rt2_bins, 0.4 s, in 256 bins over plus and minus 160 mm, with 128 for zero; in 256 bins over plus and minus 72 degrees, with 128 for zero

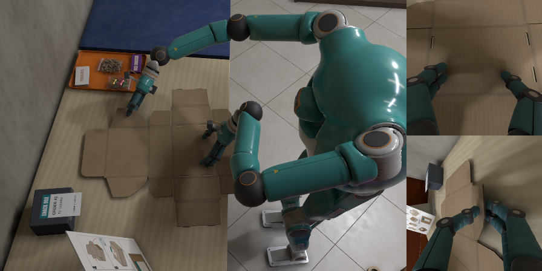R 723 -166 40, 50 65 -58, 3 -68 -73, 0, tips 0 3 142, 12 18 146, -12 15 146. L 453 -16 22, 57 2 -82, -5 -100 -5, 99, tips 0 58 145, 12 -57 147, -12 -58 146. Base. Camera 552 753 1171, -7 -58 -81, -100 5 4

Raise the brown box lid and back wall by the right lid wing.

0 124 127 139 128 124 131 255 128 128 128 128 128 128 128 128 128 128 128 126 127 128 128 50 128 129 128 128 128 128 128 128 128 128 128 128
